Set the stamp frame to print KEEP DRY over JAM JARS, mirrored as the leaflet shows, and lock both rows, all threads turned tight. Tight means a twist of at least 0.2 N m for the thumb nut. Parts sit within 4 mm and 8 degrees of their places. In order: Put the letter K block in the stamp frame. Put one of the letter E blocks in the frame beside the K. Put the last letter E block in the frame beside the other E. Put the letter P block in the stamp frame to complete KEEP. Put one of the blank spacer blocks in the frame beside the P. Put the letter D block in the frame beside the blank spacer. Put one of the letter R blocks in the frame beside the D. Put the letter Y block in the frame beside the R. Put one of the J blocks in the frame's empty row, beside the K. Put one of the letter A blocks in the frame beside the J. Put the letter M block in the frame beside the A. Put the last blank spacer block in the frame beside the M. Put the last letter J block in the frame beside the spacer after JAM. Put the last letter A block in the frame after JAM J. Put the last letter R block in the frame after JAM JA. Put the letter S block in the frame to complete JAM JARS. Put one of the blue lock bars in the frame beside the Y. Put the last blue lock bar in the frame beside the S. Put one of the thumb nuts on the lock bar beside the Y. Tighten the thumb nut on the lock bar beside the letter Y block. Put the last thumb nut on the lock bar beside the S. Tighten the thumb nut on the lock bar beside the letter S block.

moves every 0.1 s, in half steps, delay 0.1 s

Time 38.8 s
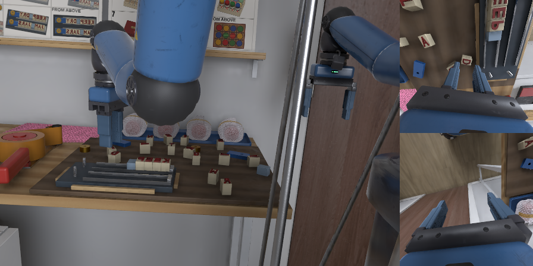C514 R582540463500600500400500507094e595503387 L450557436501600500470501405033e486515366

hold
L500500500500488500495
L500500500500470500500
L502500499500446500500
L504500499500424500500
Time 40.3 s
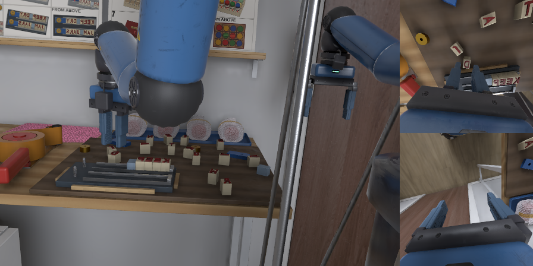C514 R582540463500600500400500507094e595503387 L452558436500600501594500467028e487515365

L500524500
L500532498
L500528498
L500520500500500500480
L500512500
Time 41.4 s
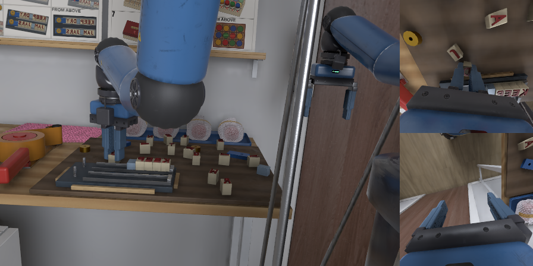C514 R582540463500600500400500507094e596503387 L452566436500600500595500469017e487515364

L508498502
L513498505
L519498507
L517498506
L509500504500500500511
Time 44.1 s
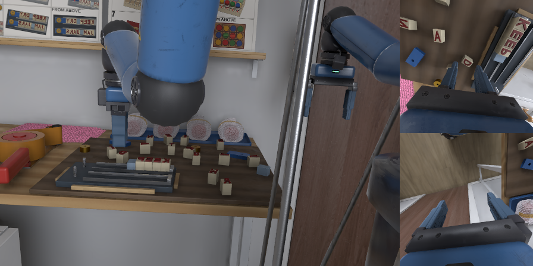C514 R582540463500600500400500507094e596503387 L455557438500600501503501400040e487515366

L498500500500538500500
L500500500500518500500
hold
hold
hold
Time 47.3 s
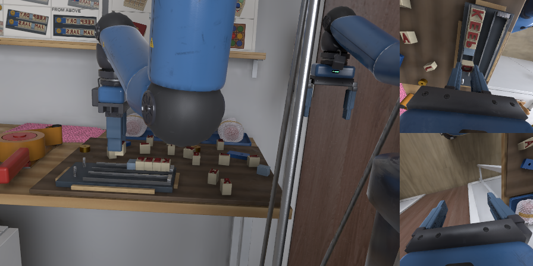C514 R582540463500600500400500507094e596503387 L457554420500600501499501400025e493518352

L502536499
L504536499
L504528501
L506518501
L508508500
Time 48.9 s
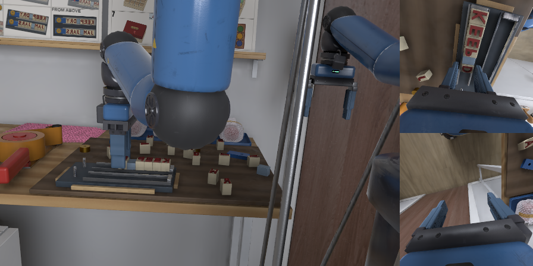C514 R582540463500600500400500507094e596503387 L459562420500600500498500400038e495518349

L502478500500498500500
L512480509500488500500
L527484523500476498500
L552490548500454498500
L576494568500432500500
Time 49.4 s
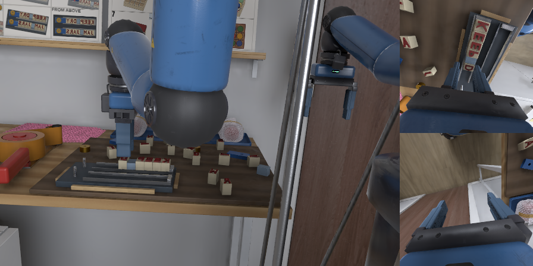C514 R582540462500600500400500507094e595503387 L462557423500600501508501400033e494518351

L586496577500422500500
L586498577500420498500
L586500577500416498500
L583504574500418498500
L563504554502438499500
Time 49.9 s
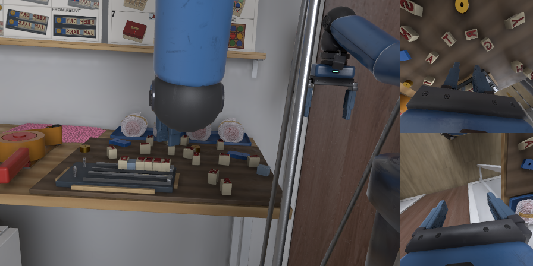C514 R582540463500600500400500507094e595503387 L485556443500600500572500431033e494516365

L538502532502460499500
L517500514500480498500
hold
hold
hold
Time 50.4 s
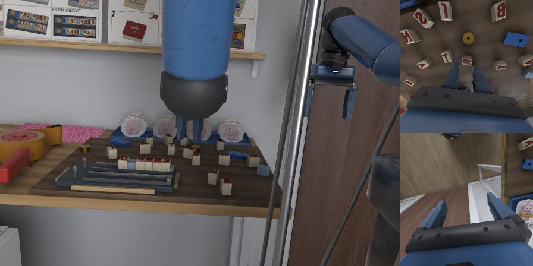C514 R582540463500600500400500507094e596503387 L495557451500600500591500459033e496514372

L500500500500514500495
L500500502500530500500
L500500502502554500500
L501498502502576500500
L502498500500586502500
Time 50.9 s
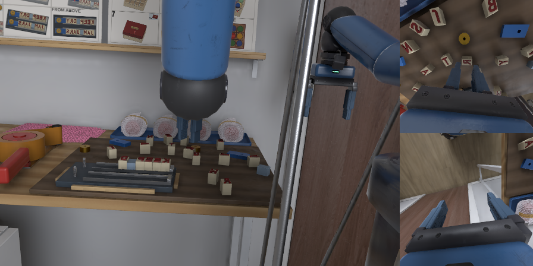C514 R582540463500600500400500507094e596503387 L495557451500600501579500438028e496514372

L502500500500588502500
L501500502500590500500
L501500502500590500500
L501500502500588500500
L501500502500584500500
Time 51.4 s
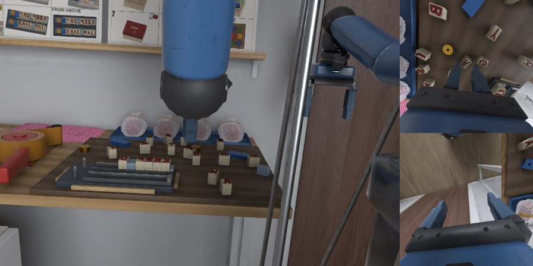C514 R582540463500600500400500507094e596503387 L495557452500600501506501400028e496514373

L500500502500562502500
L500504500500538502500
L500510500500518500500
L500516500
L500524500
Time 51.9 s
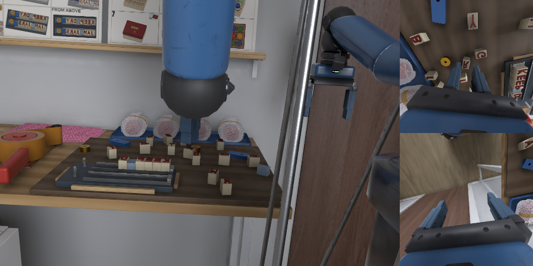C514 R582540463500600500400500507094e595503387 L495558452500600501457500410028e496514373

L500530500500500500500
L500528498
L500520498500500500480
L500510500
hold
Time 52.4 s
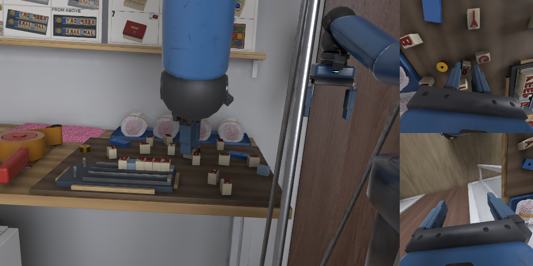C514 R582540463500600500400500507094e595503387 L495565452500600500457500410028e496514372

L500500500
hold
hold
hold
L501498504
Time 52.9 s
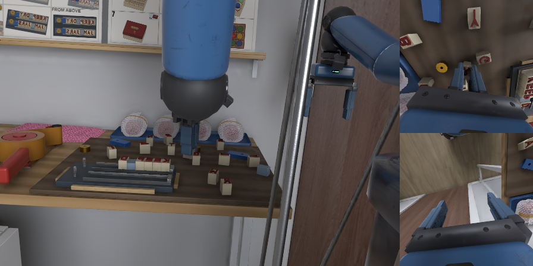C514 R582540463500600500400500507094e595503387 L495566452500600500457500410017e496514372

L500498508
L500500510
L500500510500500500511
hold
hold
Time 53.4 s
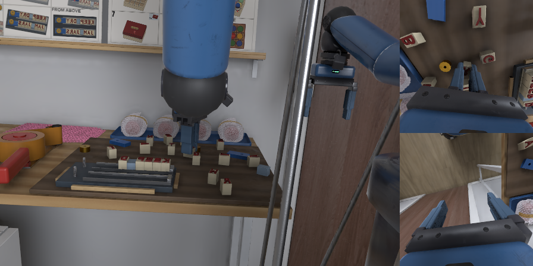C514 R582540463500600500400500507094e596503387 L495565454500600500457500410017e496513374

hold
hold
hold
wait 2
L500488500
L500474500
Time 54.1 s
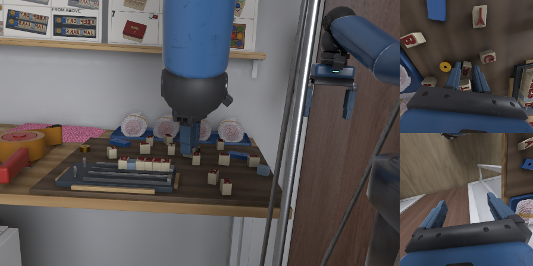C514 R582540463500600500400500507094e596503387 L495566454500600500457500410028e496513374

L500468500
L500468498500498500512
L500474498500488500500
L500480500500472500500
L499490498500446500500
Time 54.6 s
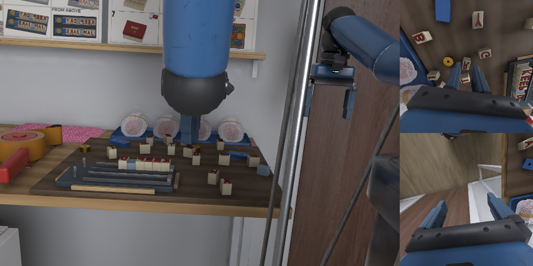C514 R582540463500600500400500507094e596503387 L495558454500600501461501408028e496513375

L499496498500424500500
L499500496500416498500
L499500496500412498500
L499500496500412500500
L499500498500412500500
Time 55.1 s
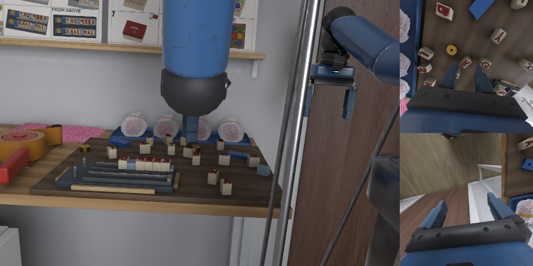C514 R582540463500600500400500507094e596503387 L495557454500600501528501404040e496513375

L499500498500412500500
L499500496500416500500
L499500496500438500500
L499500498500462500500
L498498500500482500500
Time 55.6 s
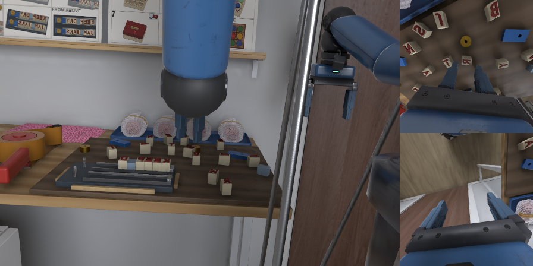C514 R582540463500600500400500507094e596503387 L495557453500600501586501450040e496513374

hold
hold
hold
L500524500500500500500
L500544498
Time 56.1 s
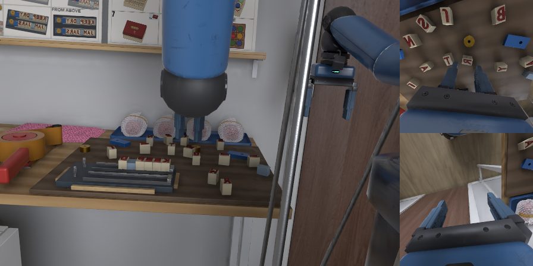C514 R582540463500600500400500507094e596503387 L494557453500600501590501457040e496513374

L500542498
L500528500502500500472
hold
L500502498
hold
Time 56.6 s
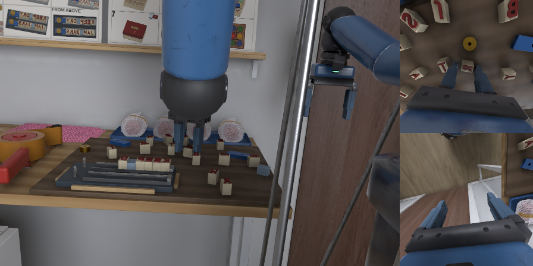C514 R582540463500600500400500507094e595503387 L494566453500600501590501457040e496514372

L500500500
hold
L500496500
L500484500
L500470500
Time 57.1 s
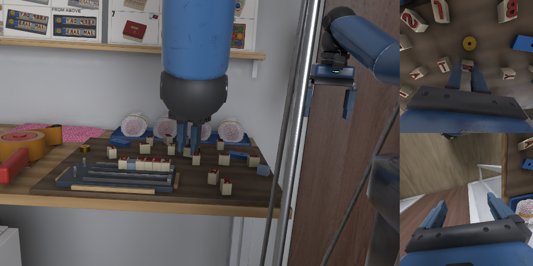C514 R582540463500600500400500507094e596503387 L494565453499600501590501457025e496514372

L500460500
L499456498
L486462488498512500500
L467474474498528500500
L436484449500552500500
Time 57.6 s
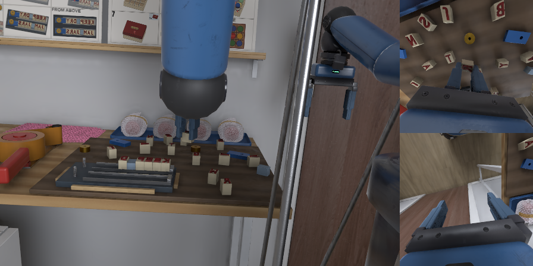C514 R582540463500600500400500507094e596503387 L492555451500600501587501451025e496514373

L408492428500574500500
L399498418500582500500
L399500418500582502500
L399502418499580504500
L403506423498574501500
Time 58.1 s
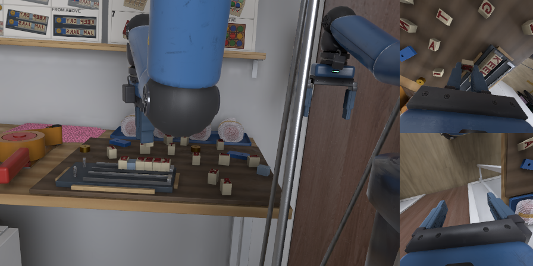C514 R582540462500600500400500507094e595503387 L467553431501600502535501406025e492517359

L428506441498554501500
L455504464500534502500
L477502484500516502500
hold
L500500500
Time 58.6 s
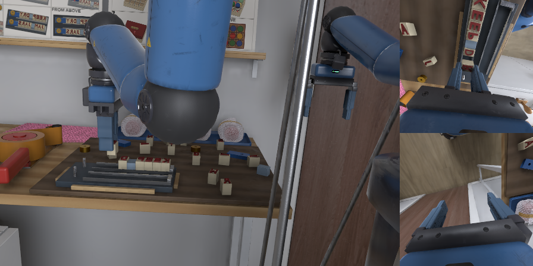C514 R582540463500600500400500507094e596503387 L453554420500600501499501400025e492517353

hold
L500504500
L500518500
L500534498
L502536499
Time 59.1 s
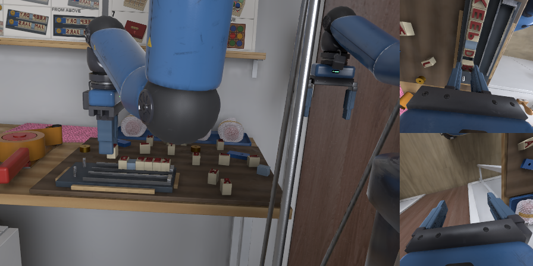C514 R582540463500600500400500507094e596503387 L453557420500600501499501400025e492517353

L504528499
L508516500
L510508500
hold
L502502499500502500513
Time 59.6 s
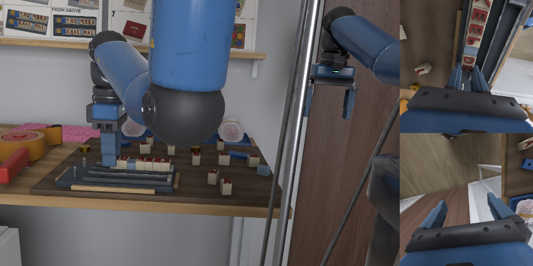C514 R582540463500600500400500507094e595503387 L454563420500600501499501400025e493518351

hold
hold
hold
hold
L500498500
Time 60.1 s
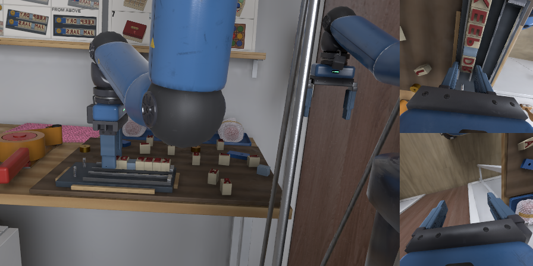C514 R582540463500600500400500507094e595503387 L455563420500600501498501400038e494518351

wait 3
L500490500
L500482500500500500503
L500478500
L504478501500502500500
L517482506500514500500
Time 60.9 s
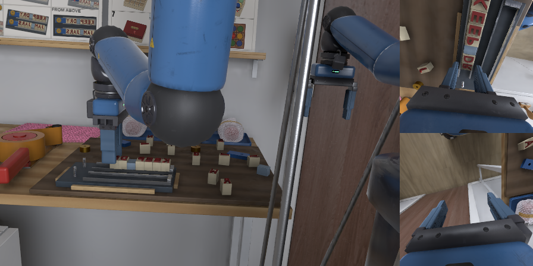C514 R582540463500600500400500507094e596503387 L455560420500600501498501400038e493518351

L538486511500532500500
L574490526500560500500
L604494538500588500500
L618496541500600500500
L622496542500602500500
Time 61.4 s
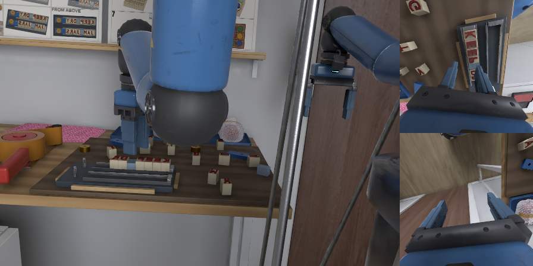C514 R582540463500600500400500507094e595503387 L470556425500600501455501411041e495518351

L621500544500600500500
L619502543500598500500
L619502543500596500500
L616502541500590498500
L587502531500568498500
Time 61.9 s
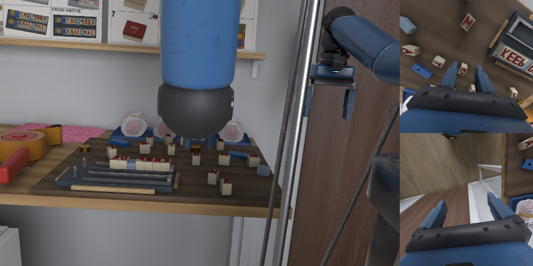C514 R582540463500600500400500507094e595503387 L503556437499600501401499484041e498517359

L553502519500540498500
L524500510500518498500
hold
hold
L498500500500500500500
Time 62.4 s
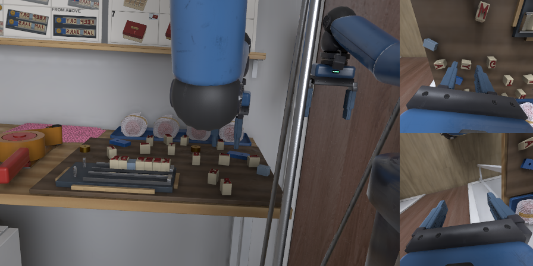C514 R582540463500600500400500507094e596503387 L517557442500600501402500520041e501516365

L500504500
L500524500
L500542498500498500500
L500540498
L500528500500500500472
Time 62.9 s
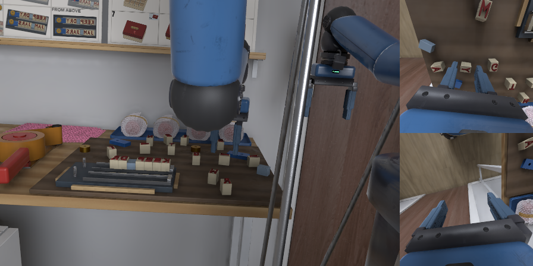C514 R582540463500600500400500507094e596503387 L516562442500600500402500519041e500516364

L500514500
hold
hold
hold
hold
hold
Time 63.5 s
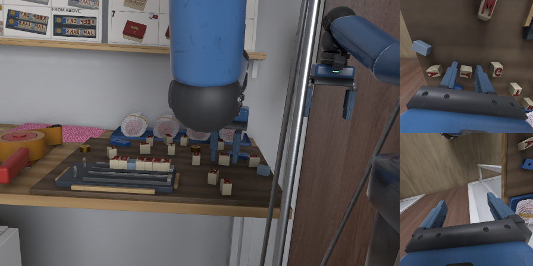C514 R582540463500600500400500507094e596503387 L517566442500600500402500519041e500516364

hold
hold
hold
L500496500
L500484500
L500468500
